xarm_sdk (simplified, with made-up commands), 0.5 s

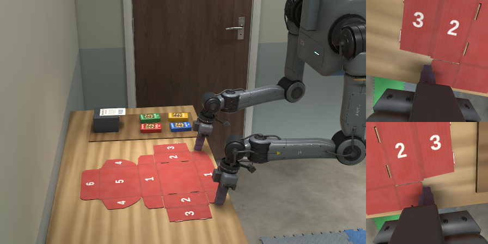R 446 -192 16, 23 0 -97, 2 -100 1, 0. L 437 200 16, 22 2 -98, 3 -100 -2, 0. Base. Camera 752 1520 948, -13 -90 -42, -99 14 1
right.set_servo_cartesian([446.1, -191.6, 16.3, 179.6, -13.4, 1.0])
right.set_gripper_position(0)
left.set_servo_cartesian([437.3, 199.6, 16.0, -179.0, -12.8, 1.4])
left.set_gripper_position(0)
base.move(0.0, 0.0, 0.0)

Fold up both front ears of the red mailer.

right.set_servo_cartesian([427.3, -175.4, 57.3, 180.3, -13.3, -0.1])
left.set_servo_cartesian([426.7, 192.2, 13.0, -180.0, -12.8, 0.0])
left.set_gripper_position(1)
